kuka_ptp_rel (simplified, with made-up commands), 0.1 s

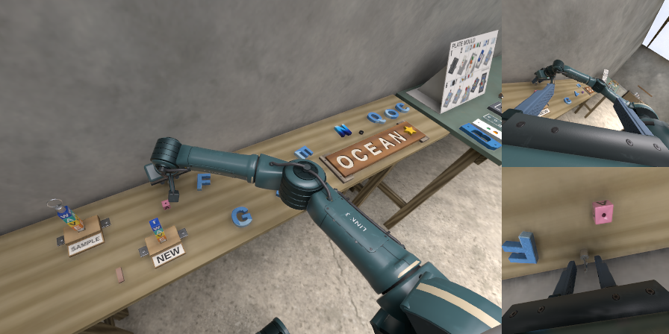R joints 85 9 -89 50 -112 71 -129, 683 -85 31, 41 -4 -91, 11 99 0, 34. L joints 21 53 23 130 -59 66 5, 352 203 339, 37 -93 -7, -85 -37 38, 110. Torso joints 288. Base. Camera 218 28 632, 46 -44 -77, -61 -79 9

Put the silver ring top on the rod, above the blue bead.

R: PTP_REL {A1 -0.26, A2 -0.06, A3 -0.10, A4 -0.17, A5 -0.11, A6 -0.29, A7 0.00}
